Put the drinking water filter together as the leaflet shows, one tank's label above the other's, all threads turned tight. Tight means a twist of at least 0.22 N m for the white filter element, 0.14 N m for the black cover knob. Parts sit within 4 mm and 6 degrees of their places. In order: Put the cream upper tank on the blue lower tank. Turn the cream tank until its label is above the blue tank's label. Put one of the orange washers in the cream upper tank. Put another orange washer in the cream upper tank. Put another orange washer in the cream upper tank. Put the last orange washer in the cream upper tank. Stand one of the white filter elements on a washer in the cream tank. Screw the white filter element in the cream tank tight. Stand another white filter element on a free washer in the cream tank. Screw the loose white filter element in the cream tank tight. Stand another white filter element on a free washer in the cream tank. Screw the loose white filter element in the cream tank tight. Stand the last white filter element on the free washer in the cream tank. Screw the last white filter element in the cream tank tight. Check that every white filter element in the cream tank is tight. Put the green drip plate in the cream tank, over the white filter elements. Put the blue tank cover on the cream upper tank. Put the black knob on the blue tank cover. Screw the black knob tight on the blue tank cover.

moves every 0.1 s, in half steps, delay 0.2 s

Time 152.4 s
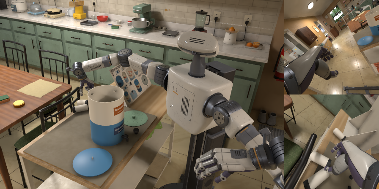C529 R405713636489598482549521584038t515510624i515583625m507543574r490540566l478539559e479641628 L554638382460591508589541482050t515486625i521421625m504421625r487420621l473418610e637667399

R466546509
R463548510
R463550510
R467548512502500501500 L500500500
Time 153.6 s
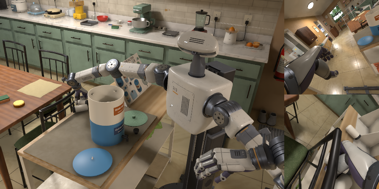C529 R394734639489598482549521584038t515510624i515583625m507543573r490540566l478539559e463652608 L554638382460591508589541482050t515486625i521421625m504421625r487420621l473418610e637667399

hold
Rt500505500i500495500
Rt500504500i500495500
Rt500504500i500495500
Ri500495500
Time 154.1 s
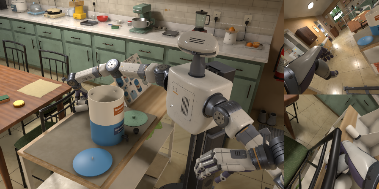C529 R394734639489598482549521584031t515515624i515578626m506544574r490540566l478539559e463652608 L554638382460591508589541482050t515486625i521421625m504421625r487420621l473418610e637667399

Rt500504500i500494500
Rt500502500i500497499l501500500
Rt501505500i501494499m500500498r500500498l501500498
Rm500500497r500500497
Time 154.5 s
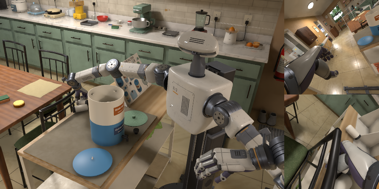C529 R394734639489598482549521584027t515517624i515575626m506544574r490540566l478539559e463652608 L554638382460591508589541482050t515486625i521421625m504421625r487420621l473418610e637667399

Rt501507499i501494499l500500497
Ri500494499m500500497r500500497
Rt500506499m501500497r500500497l500500498
Rm501500497l500501498
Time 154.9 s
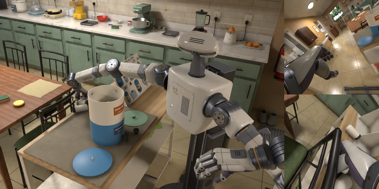C529 R394734639489598482549521584026t515517625i516574625m506544571r490540563l479539557e463652608 L554638382460591508589541482050t515486625i521421625m504421625r487420621l473418610e637667399

R501488498501500498500
R506470497505500496500m500500498r500501499l500501499
R511454497507500495500
R513446498509500496500
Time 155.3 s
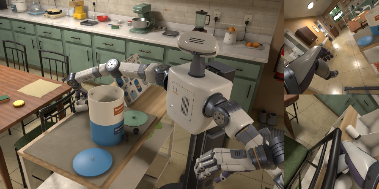C529 R394734639489598482549521585026t515518624i515574625m507544568r490540560l479540554e463652609 L554638382460591508589541482050t515486625i521421625m504421625r487420621l473418610e637667399

R517448493509500496500r499501499
R526454489509500496500
R532464487509500496500
R537470485508500493500
